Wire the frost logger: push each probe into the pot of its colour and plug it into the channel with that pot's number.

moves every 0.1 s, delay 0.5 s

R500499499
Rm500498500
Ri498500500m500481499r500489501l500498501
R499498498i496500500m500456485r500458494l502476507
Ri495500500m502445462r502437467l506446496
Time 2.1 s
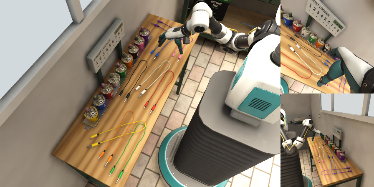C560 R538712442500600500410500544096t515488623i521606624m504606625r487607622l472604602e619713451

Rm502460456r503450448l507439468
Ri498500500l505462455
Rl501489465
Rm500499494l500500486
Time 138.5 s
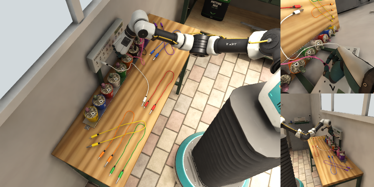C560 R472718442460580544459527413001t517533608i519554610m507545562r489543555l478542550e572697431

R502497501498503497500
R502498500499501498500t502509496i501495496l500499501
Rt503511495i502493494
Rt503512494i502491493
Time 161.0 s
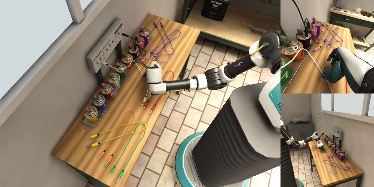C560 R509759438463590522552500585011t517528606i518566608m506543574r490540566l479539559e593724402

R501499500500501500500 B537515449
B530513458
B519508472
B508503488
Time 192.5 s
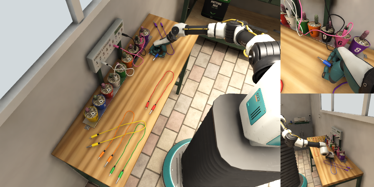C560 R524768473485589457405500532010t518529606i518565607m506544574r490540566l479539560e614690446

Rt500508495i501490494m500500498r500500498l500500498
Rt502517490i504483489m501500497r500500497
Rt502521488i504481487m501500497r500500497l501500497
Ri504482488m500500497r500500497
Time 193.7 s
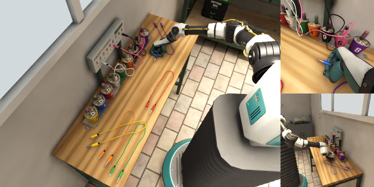C560 R524768473485589457405499532000t517536605i518558607m507544567r490540560l479540555e614690446

R501489499m500501498r499501499
R500480498l500501499
R499475495502498501500t503516492i504483490r500501499
R497477489505495502500t503511495i503487493m500501498r500501498l500501499
R495484481509490503500t502508497i502490495m500501499
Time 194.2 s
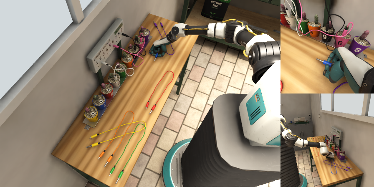C560 R524768473485589457405499532000t517536605i518558607m507544564r490541557l479541552e614689447

R493489475514486505500t502508496r499501499
R491492471517483507500m500499501
R490492468519482508500
R489492466519481509500
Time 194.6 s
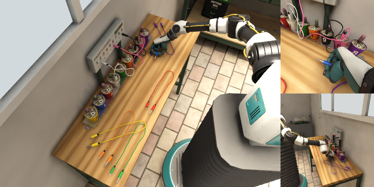C560 R524761473485590459405498530001t517536605i518558607m507545562r490542556l478542551e617679451

R489490467519481509500
R488489467519482510500
R487487467519482511500t502511495i502489493r500500501
R488485467520483511500t502513493i503487491l500500501
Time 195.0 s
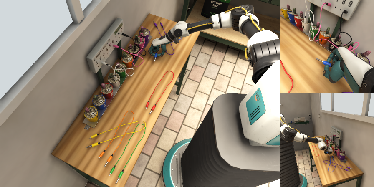C560 R521757463485596475401486508002t518535606i519558608m507545562r489543555l478542550e619674453

R488484468520483511500t502516492i503485490
R488483468520483512500t503518490i504483488
R488481469520483512500t503520489i504481487
R488480469520484512500t503521487i504480485
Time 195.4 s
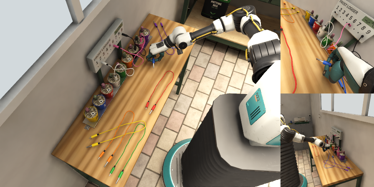C560 R516754451475597497406475476002t518535605i519558608m507545562r489543555l478542550e622679451

R488478470520484513500
R488477470520485513500
R488475470520485514500
R489474471520486514500
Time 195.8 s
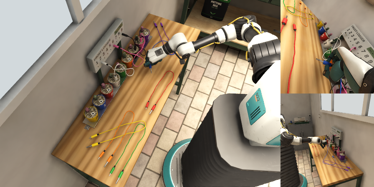C560 R510747438458589516421472446001t518535605i519558607m507545562r490543556l477542551e625688446

R490473472520487514500
R491474474519488513500
R492475478517489512500
R494480483513492509500
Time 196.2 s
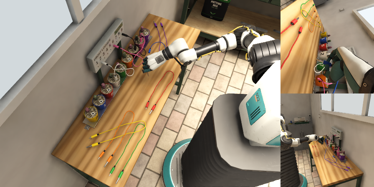C560 R503736425434569529443480420001t517536605i519558607m507545562r490543556l477542551e626698439

R496486488509494506500t504518490i504481487
R498493493504497503500t503514493i503485491m500501499r500501499l501500499
Rt503509496i502489494r500501498
Rt502508496i502490494r500501499
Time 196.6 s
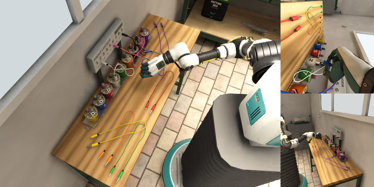C560 R500726416419549533459493409001t517536605i519558607m507545562r490543556l477542551e626706432

Rt502508496m500500501
hold
hold
R498500499
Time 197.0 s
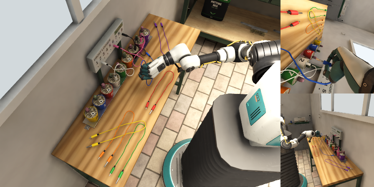C560 R498721412413539532466500406002t518535605i518558608m507546561r490543555l478542550e625708431

hold
hold
R499499498
hold
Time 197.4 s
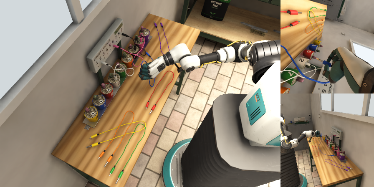C560 R498721412413539531466500406002t519535605i518558607m507546562r490544555l478542550e625708431

hold
B500501502
B498506512
B494514529
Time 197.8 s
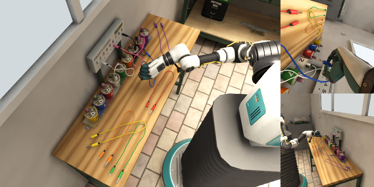C560 R498721412414539532466500406002t519535605i518558607m507546562r490544555l478542550e625708430

R500498496501500500500 B491522546
B489527556
B489528557
B490525552
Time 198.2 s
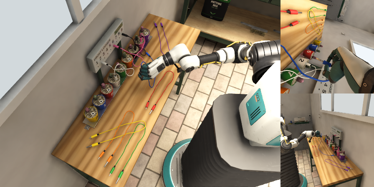C560 R497721411413539531466500406002t519535605i518558607m507546562r490544555l478542550e623709429

B492519539
B496510521
hold
hold
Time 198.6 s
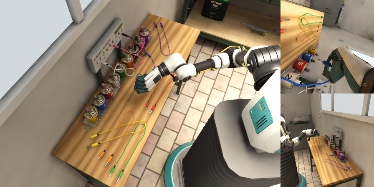C560 R491721383410539519480500402002t519534605i518558607m507546562r490544555l478542550e612710418

hold
hold
hold
hold
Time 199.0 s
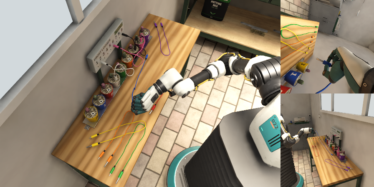C560 R489721364408539510490500401002t519534605i518558607m507546562r490544555l478542550e607708414

hold
hold
hold
hold
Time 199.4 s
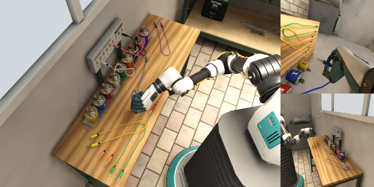C560 R488721366408539510489500401002t519534605i518558607m507546562r490544555l478542550e607709414

hold
R498498498
R489499503501500500500
R477501508502500500500
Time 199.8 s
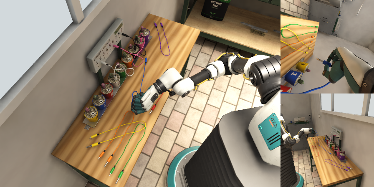C560 R488721365408539510489500401002t519534605i518558607m507546562r490544555l478542550e607709414

R465503514503500500500
R456503518503500499500
R452503521503500499500t501510495i502489493r500500501l500500501
R450504521504500500500t501513494i503487491
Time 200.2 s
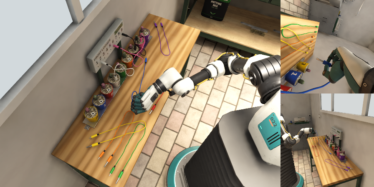C560 R488721365408539510489500401002t519534605i518558607m507546562r490544555l478542550e605709413

R453505520t501515493i503485490
R458507518502500500500t502517491i504483488
R465511516t503519490i504482487
R472515513t503521488i504480485
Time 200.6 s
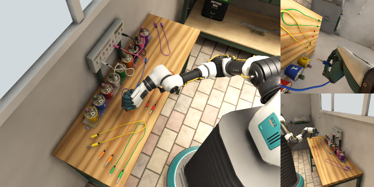C560 R472722372409539511490504401002t519534605i518558607m507546562r490544555l478542550e591711409

R483517508t504521488
R493516503t504522487i505478484
R500510500t504520489i505480486
Rt503516492i503483489m500500499r500500499l500500499
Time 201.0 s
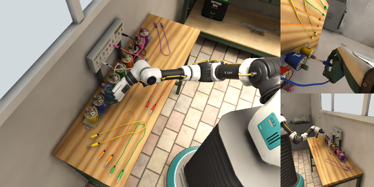C560 R452726381409538512490508401002t518535605i519557607m507546562r490544556l478542551e575711401

Rt503512495i503487492r500501498
Rt502510496i502489494r500500499
Rl501500500
Rm500500501
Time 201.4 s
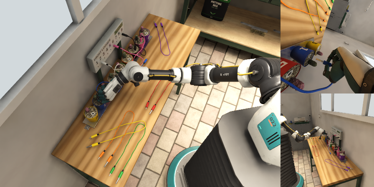C560 R446733384409539512490508401001t518535605i519557607m507546562r490544556l478542551e571711397

R501497500
R502496500
hold
hold
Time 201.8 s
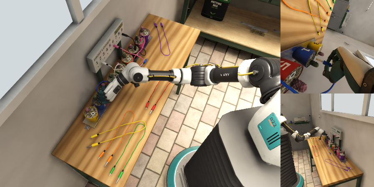C560 R446734384409538513490508401002t518535606i518557608m507546561r490544555l477542550e571711397

R501498499
hold
R501501499
R501506499499500501500
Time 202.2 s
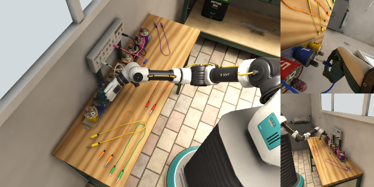C560 R446733384409539513490508401002t518534606i518557608m507546562r490543555l478542550e571711397

R501509499
R501509499
R501507499
R501507499
R501508499
R501508499
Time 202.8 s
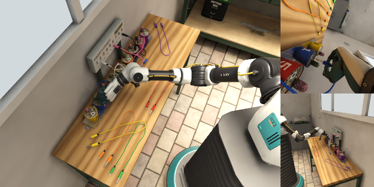C560 R446736384408538512490507401002t518534606i518557608m507546562r490543555l478542550e571712397

R502506499
hold
R502502500t503513494i503487492r500500501
Rt503516492i503485490
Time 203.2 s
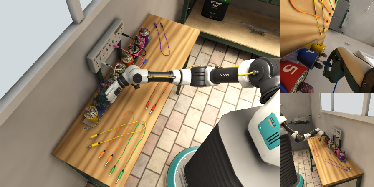C560 R446740384408538512490507401002t518534606i518557608m507546562r490543555l478542550e571712395

Rt504518490i504483488
Rt503521486i505480486
R501504500t504527481i506475480
R501507500t504527481
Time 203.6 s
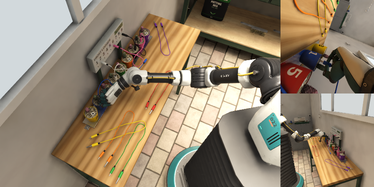C560 R446742384408537512489507401002t518535606i518557608m507546562r490543555l478542550e571713395

R502509500i506474479
R502511500500500499500
R502511499
R502513499
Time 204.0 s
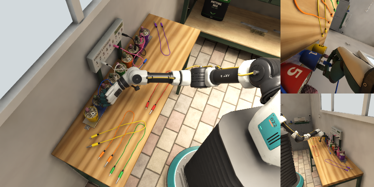C560 R446742384408538512489506401001t518535605i518558608m507546562r490543556l478542550e571712395

R502516499
R502518500
R502520499
R502522499
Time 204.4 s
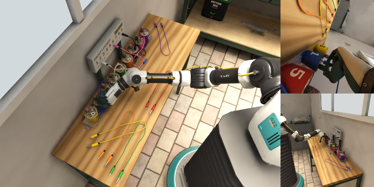C560 R446744384408537512489506401000t517536605i518558608m507546562r490543556l478542550e570713394

R502520499
hold
hold
hold
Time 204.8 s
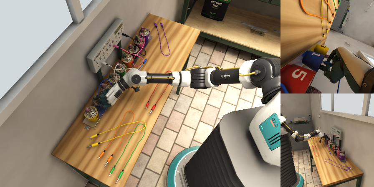C560 R446745384408537512489506401000t515537605i518558608m507546562r490543556l478542550e569712394

hold
hold
hold
hold
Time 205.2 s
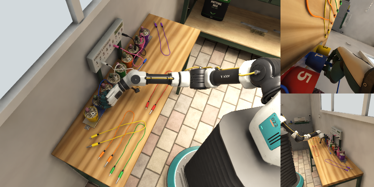C560 R446747385408537512489506401000t515537605i518558608m507546562r490543556l478542550e569713393

hold
hold
R502506499500500499500t506522485i506476483
R502500499t502510495i502489494
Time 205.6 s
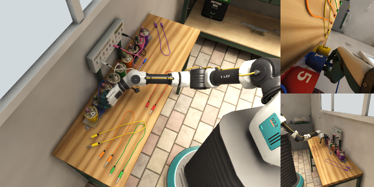C560 R446747384408537512489506401000t515537605i518558608m507546562r490543556l478542550e569713393

R502499499500500500500t500499500i500501500
Rt500497501i500503500
Rt500496500i500504499
R502499498t501493500i500506499m500499504r500498503l500498503
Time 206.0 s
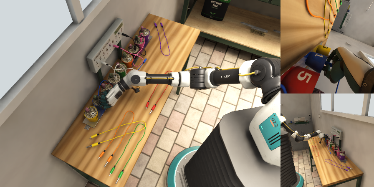C560 R446747384408537512489505401000t515537605i518558608m507546562r490543556l478542550e569713394

R508497497t501494501m500499506r500499503l500499503
R514495497t502497501i499502500m500500506r500498506l500499504
R517492497t502500501m500500506r500499504
R519488498m500499505l501498504
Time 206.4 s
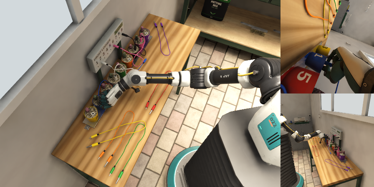C560 R446747385408538512489505401004t515534605i518561608m507546562r490543556l478542550e570713394

R524484503499503496500m500499504r500500502
R529483508498506491500m500499503r500500502l501499503
R531485515496509485500r500500502
R532488522495513481500r500500502l500500502
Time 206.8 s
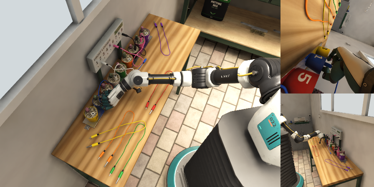C560 R450747384408538512489505401012t516528606i517566607m507545569r490541561l478541554e575714397

R531491526495516480500
R530493526495518480500r500499501
R528494526495520481500
R527496526495521483500
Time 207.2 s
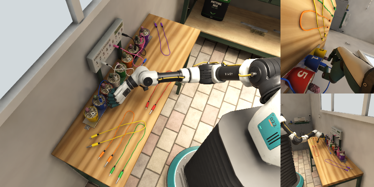C560 R460741387412546516484504401011t517529606i517565608m507543574r490541564l479539558e586712406

R526498527496522484500
R524499528497523486500
R522500529498525487500
R521502529498525489500
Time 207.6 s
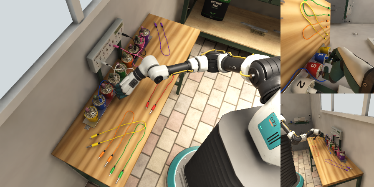C560 R474739398435570530463505407011t517529606i517565608m507543574r490540566l478539559e592701419

R519504530499526491500
R518506531500527493500
R517507531501527495500
R515508532502527496500
